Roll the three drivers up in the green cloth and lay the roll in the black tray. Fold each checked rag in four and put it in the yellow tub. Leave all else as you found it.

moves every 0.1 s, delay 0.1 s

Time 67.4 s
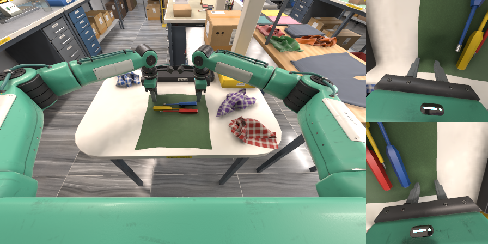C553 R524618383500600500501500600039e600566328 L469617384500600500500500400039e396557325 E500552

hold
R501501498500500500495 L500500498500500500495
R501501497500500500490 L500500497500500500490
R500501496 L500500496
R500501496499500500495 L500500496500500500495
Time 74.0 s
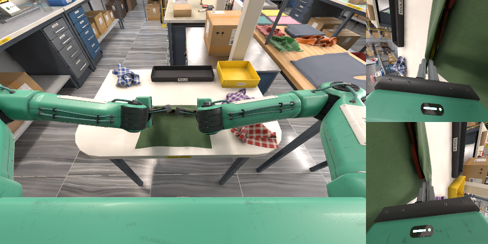C553 R524609354501565576500424565002e615567321 L469608356500564576500576436007e377559313 E500552

R500502494502500500500 L500502493
R500503493 L500503491501500500500
R501503492502500500500 L501503491502500500500
R501503492 L501503492
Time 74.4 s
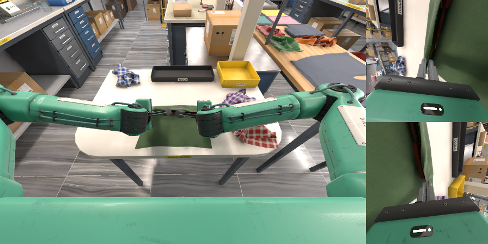C553 R524611352501563577500423563002e615568321 L469609354501563577500577437007e377561313 E500552

R501503493 L501503493501500500500
R500502495501500500500 L500502494501500500500
hold
hold
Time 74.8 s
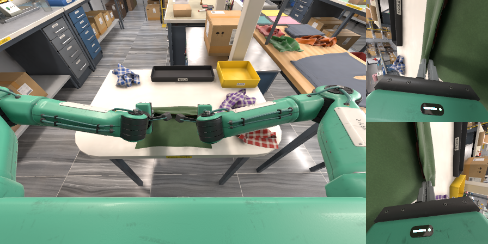C553 R524612350501562579500421562002e615569321 L469611351501562579500579438007e377562313 E500552

hold
R500499499500500500510 L500499499500500500504
R500499499500500500508
hold
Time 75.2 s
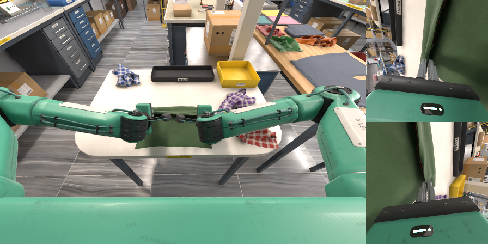C553 R524612350501562578500422562012e615569321 L469611351501562579500579438011e377562313 E500552

hold
hold
hold
R501499499500500500511 L501499500500500500511
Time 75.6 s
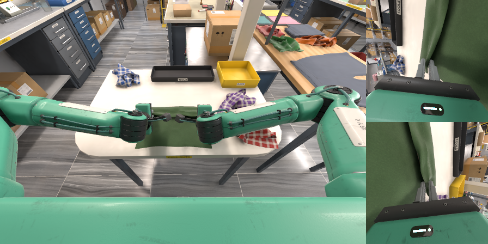C553 R524612350501562578500422562010e615569322 L469611351501562579500579438011e377562313 E500552

hold
L500499499
hold
hold
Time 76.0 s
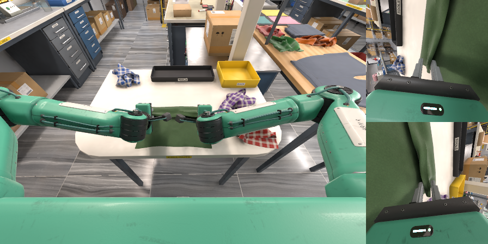C553 R524612350501562578500422562021e615569321 L469611351501562578500578438022e377562313 E500552

hold
R500498498 L501498498
R500497496499500500503 L501497496500500500503
R500495493 L500495493499500500500
R500493491498500500500 L500493491497500500500
R500493490497500500500 L500493490497500500500
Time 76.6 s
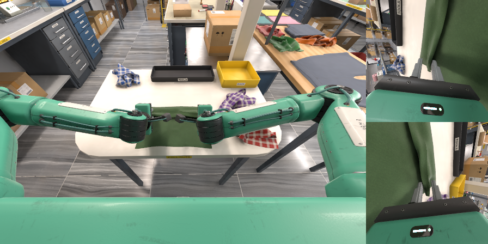C553 R524611348501563578500422563024e614569322 L469610349501563578500578437025e377561313 E500552

R500493489496500500500 L500493489497500500500
R500494489496500500500 L500494489496500500500
R500496489496500500504 L501496489495500500503
R500498489495500500500 L501498489495500500500
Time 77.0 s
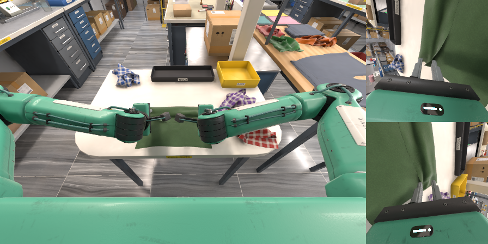C553 R524608344501567574500426567024e614568322 L469607345501567574500574433025e377560313 E500552

R501499489494500500504 L501499489494500500500e501493501
R501500488492500500500 L500500488492500500500
R500500487490500500500 L500500487490500500500
R500501486489500500500e502497500 L499500486488500500500
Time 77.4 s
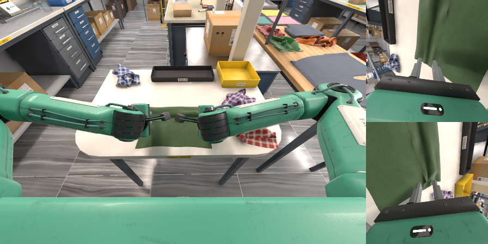C553 R524608339501575566500434575029e614568322 L469607340501575567500567425028e377557313 E500552

R500501486488500500503 L499500485487500500504
R501500485486500500500 L499501484486500500500
R501501484485500500500 L499501484486500500500
R501501484485500500500 L499501484485500500500
